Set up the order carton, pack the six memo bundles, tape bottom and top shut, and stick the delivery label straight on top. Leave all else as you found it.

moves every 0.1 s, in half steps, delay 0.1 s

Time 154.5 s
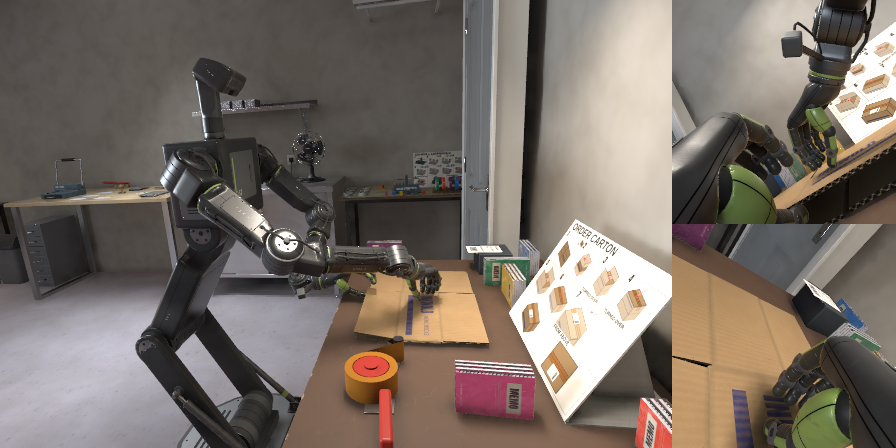C513 R558617528519595524559469574020t514530624i521564625m504564625r488565622l473567609e466564476 L517615537584551483450586510038t514480624i521428625m504428625r488427622l473425609e480572611

Lt502492499
Rt501491502
L504494501500498498500
L508494499499498492500
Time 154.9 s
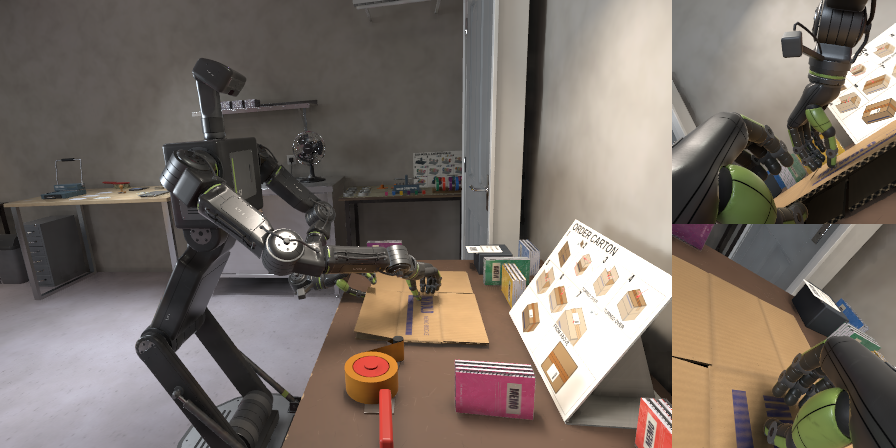C513 R558617528520595524559469574020t514530624i521564625m504564625r488565622l473567609e466564476 L517615537585550484451586510036t515478624i521428625m504428625r488427622l473425609e480572611

L512492498498500488500e490510497
L515490496497500490500t501494499e490510503
L514490498e495504503
Rt501490501 L510490497498500498500e500500502
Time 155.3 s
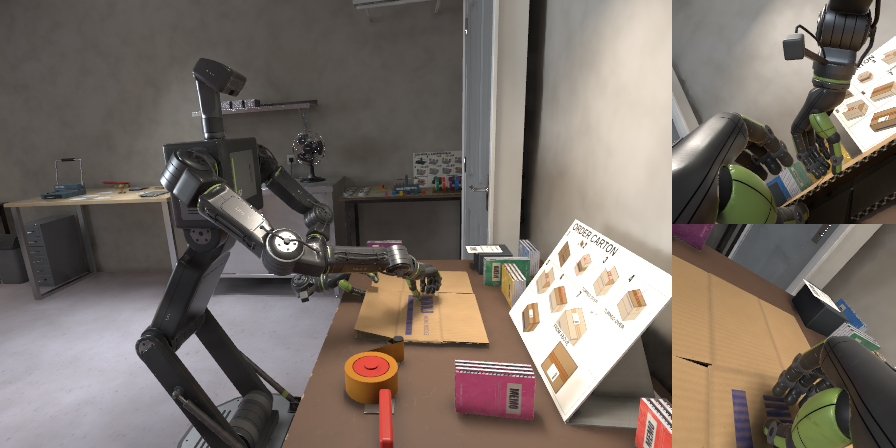C513 R558617528520595524559469574020t515530624i521564625m504564625r488565622l473567609e466564476 L520614536588544484456590509036t515479624i521428625m504428625r488427622l473425609e479574610

hold
hold
hold
Rt501490502 L514486498502500512500
L525478495505500525500
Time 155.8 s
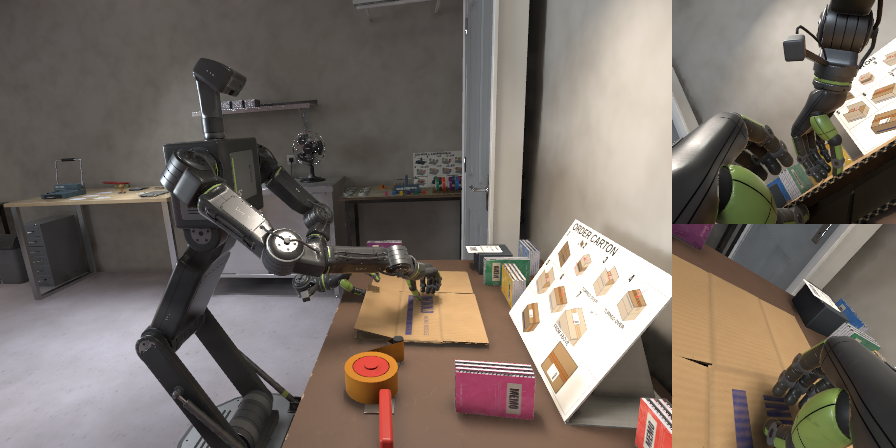C513 R558617528520595524559469574020t515529624i521564625m504564625r488565622l473567609e466564476 L521614536588544483457590508037t515480624i521428625m504428625r488427622l473425609e478574611

L525478495506500531500
L521480497506500533500t501491499
L523476497505500535500e528466518
Rt502489503 L527472494507500537500t501490499e530460514
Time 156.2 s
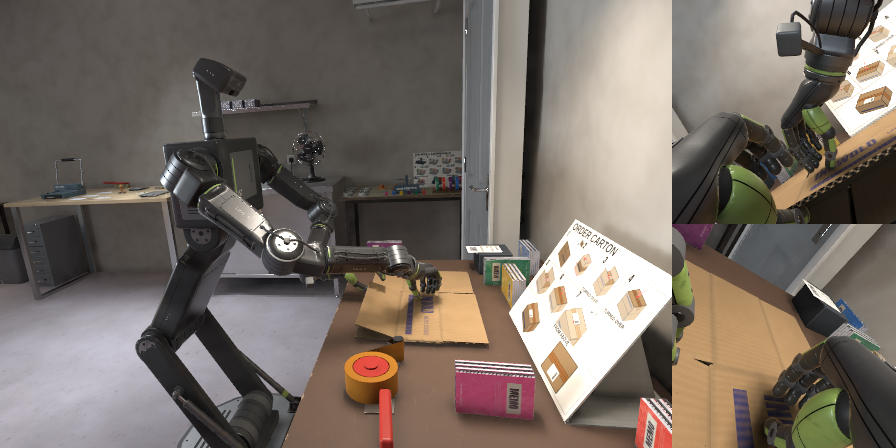C513 R558617528520595524559469574019t514530624i521564625m504564625r488565622l473567609e466564476 L524611536576563486438578512038t515481624i521428625m504428625r488427622l473425609e482569615

Rt502488503 L535468493507500535500e529458510
Rt503487503 L542468492507500535500t501489498e529458506
Rt505487502 L550470491507500535500e530458502
L550474491506500531500e527460496
